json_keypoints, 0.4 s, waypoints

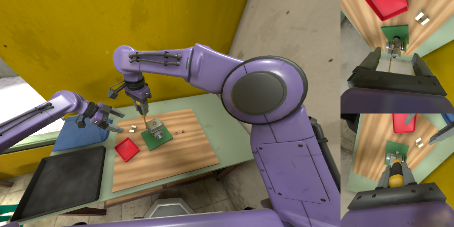R 490 96 279, 0 0 -100, 63 78 0, 30. L 487 213 198, 9 -64 -76, 99 15 0, 85. Base. Camera 129 -5 639, 67 -5 -74, -7 -100 0
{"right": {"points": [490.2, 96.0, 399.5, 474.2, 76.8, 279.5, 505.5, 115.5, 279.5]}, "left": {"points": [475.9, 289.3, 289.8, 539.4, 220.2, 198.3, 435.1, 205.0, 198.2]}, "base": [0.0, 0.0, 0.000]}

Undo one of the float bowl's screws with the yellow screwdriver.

{"right": {"points": [489.0, 94.5, 397.0, 478.7, 94.7, 277.1, 498.7, 95.1, 277.0]}, "left": {"points": [475.9, 289.2, 289.8, 539.4, 220.1, 198.2, 435.1, 204.9, 198.1]}}
